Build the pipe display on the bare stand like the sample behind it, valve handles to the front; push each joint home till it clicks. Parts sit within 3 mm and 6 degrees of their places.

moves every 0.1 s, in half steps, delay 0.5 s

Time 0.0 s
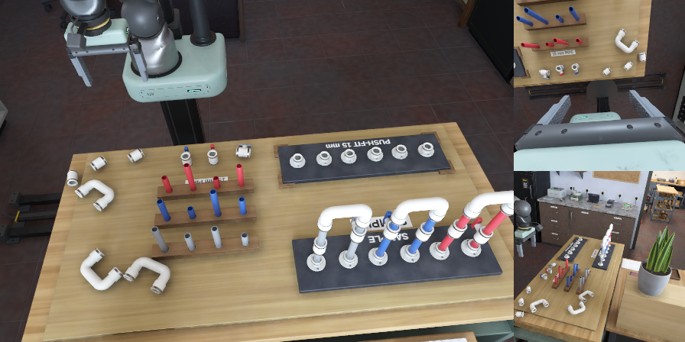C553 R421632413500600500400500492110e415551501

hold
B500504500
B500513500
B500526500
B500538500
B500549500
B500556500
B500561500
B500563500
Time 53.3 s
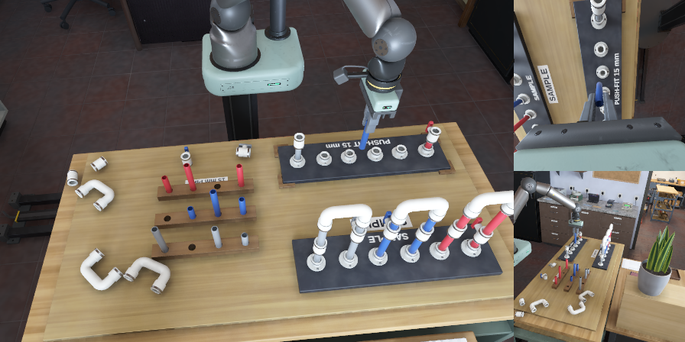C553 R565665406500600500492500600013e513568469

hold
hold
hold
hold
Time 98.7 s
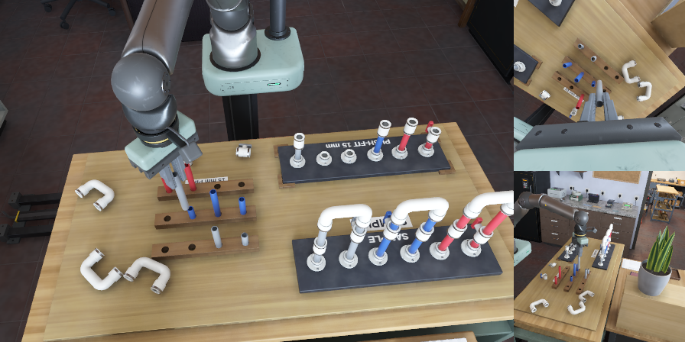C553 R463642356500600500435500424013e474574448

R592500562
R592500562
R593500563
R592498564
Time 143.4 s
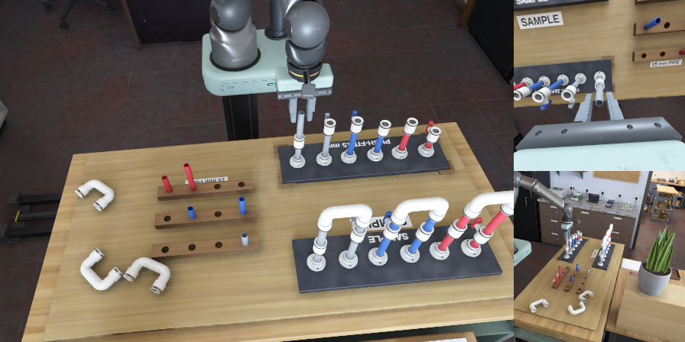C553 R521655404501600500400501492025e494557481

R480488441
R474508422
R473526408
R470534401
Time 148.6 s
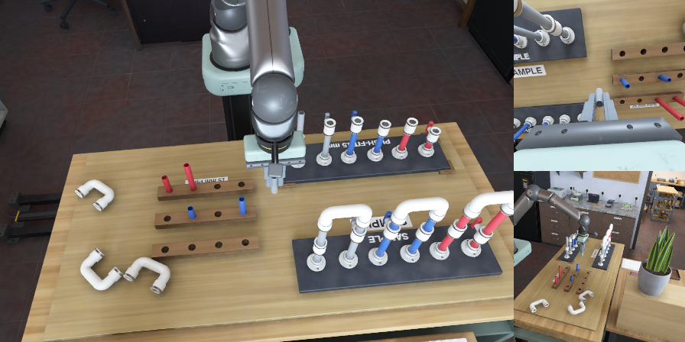C553 R508661370500600499400500492013e498570457

R561468572
R554478564
R540496547
R525508530
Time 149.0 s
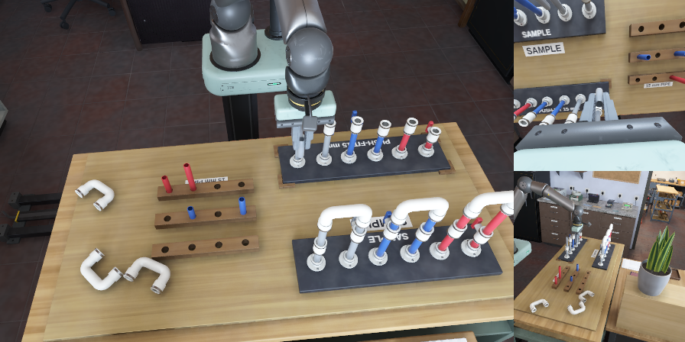C553 R523653388500600499400500492013e499562471

R511514513
R503512504
R500508500
hold
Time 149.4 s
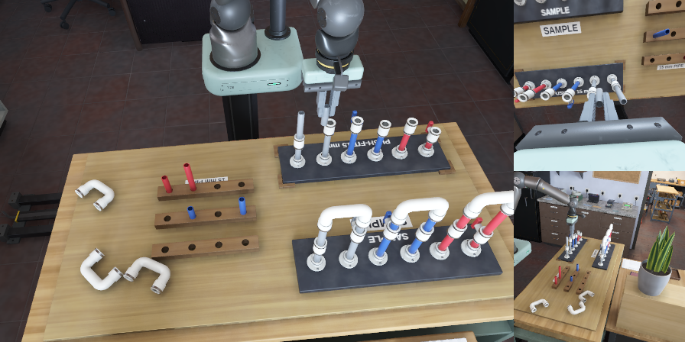C553 R536647403500600499400500492013e499558480

hold
hold
hold
R499506497
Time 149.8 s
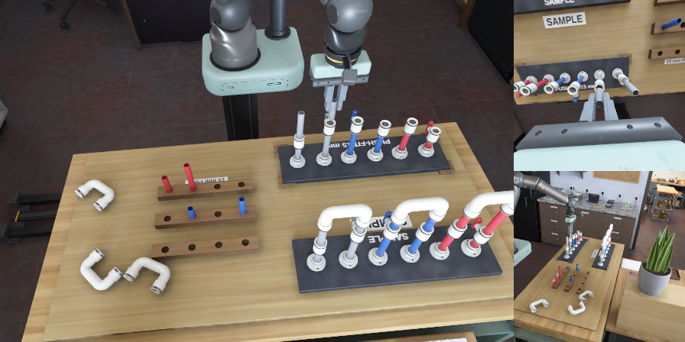C553 R538649405500600500400500492013e499558481

R499512497
R500518500
R500522500
R500528500
R500532500e517508493
R500532500e517508493
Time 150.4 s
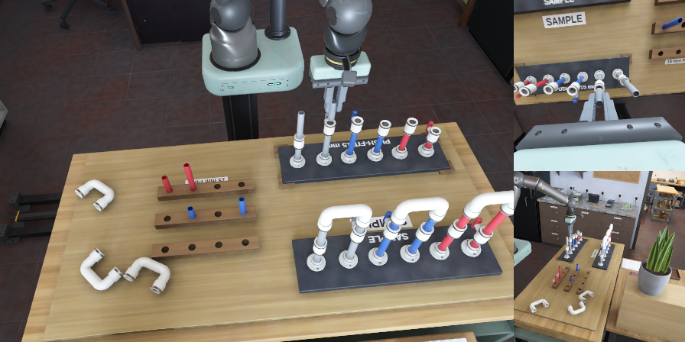C553 R538650405500600500400500492013e500559480

R500536500e513508489
R500538500e509508487
hold
hold
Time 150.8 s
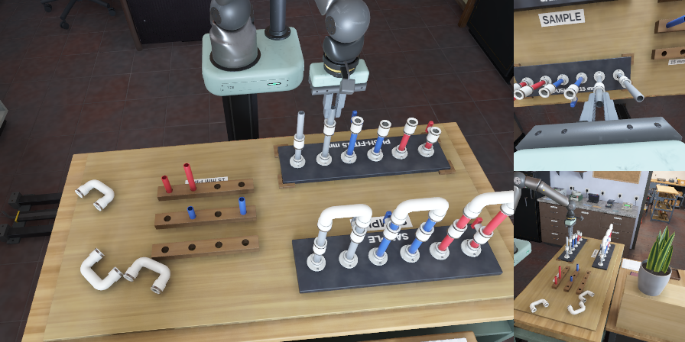C553 R538656405500600500400500492013e501559479

R498516499
R498498499
R498494499
hold
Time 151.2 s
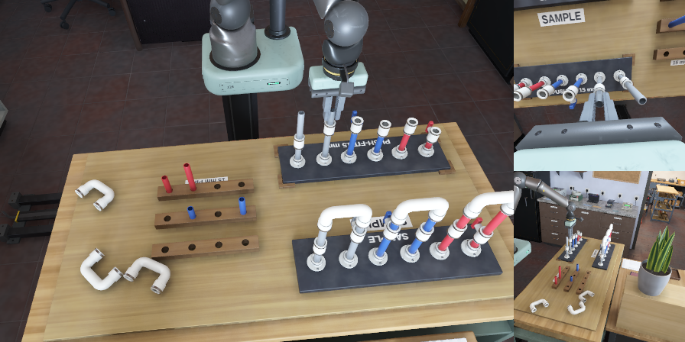C553 R538656405501600499400501492013e502559479

hold
R500494500502500501512
hold
hold
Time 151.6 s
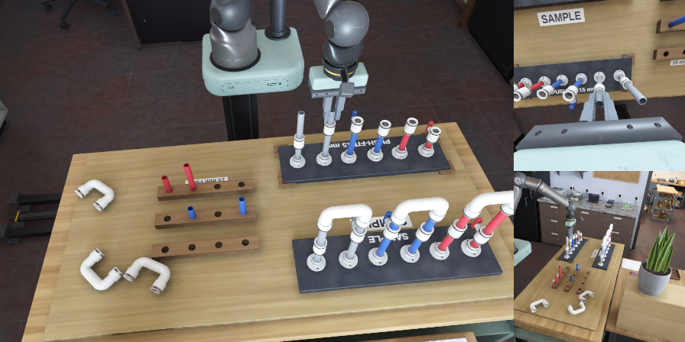C553 R538656405500600499400500492013e501560479

hold
R500494500
R500482500
R495464497
R488444493
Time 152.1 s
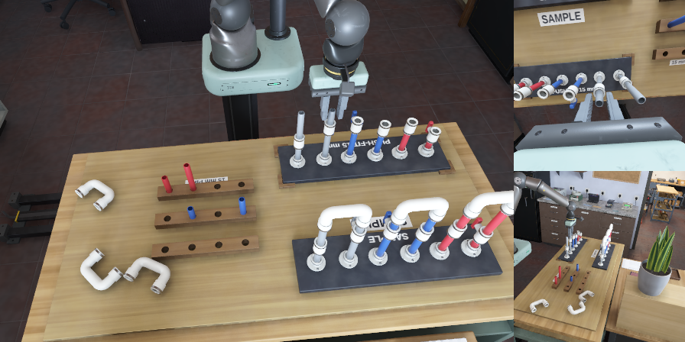C553 R538655405500600500400500492025e501559479

R473438487500496500505
R453444477500492500500
R432460463500492500500
R414480453500490500500
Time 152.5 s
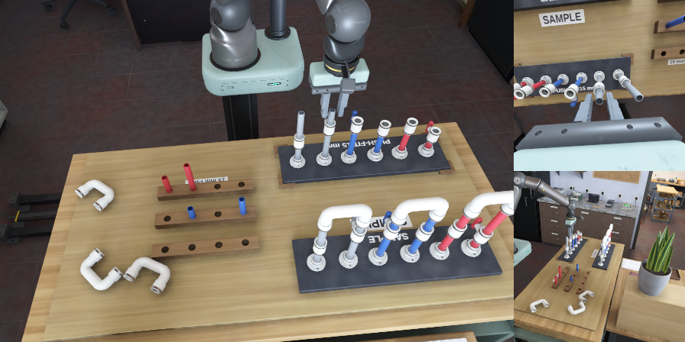C553 R538651405500600500400500492025e500559480

R404494450499490502500
R403500449499490502500
R403500449500490500500
R401500448500490500500
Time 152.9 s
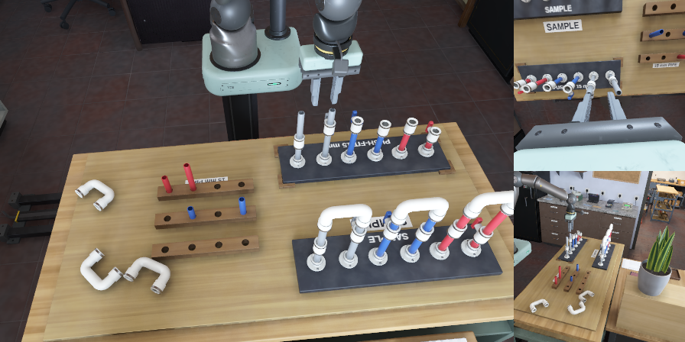C553 R528639400500600500401500488030e496557481

R401502448500488500500
R403502449500488500500
R406510451500490500500
R411522454499490502500
